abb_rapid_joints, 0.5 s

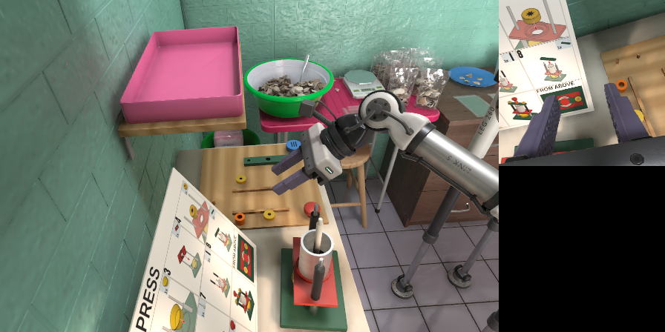R joints -67 85 76 129 121 70 -49, 771 -14 227, 73 -19 -65, -25 -97 0, 46. Torso joints 606. Base. Camera 919 444 678, -15 -74 -65, -97 23 -5
MoveAbsJ [-67.4,85.3,76.3,128.9,121.3,69.5,-49.4], vmax, fine, tool0;
g_MoveTo 45.7;
Set_torso [606.2];
Set_base [0.0,0.0,0.0];

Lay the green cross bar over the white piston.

MoveAbsJ [-51.5,84.0,83.9,134.5,135.6,81.1,-70.1], vmax, fine, tool0;
Set_base [0.2,0.2,0.0];
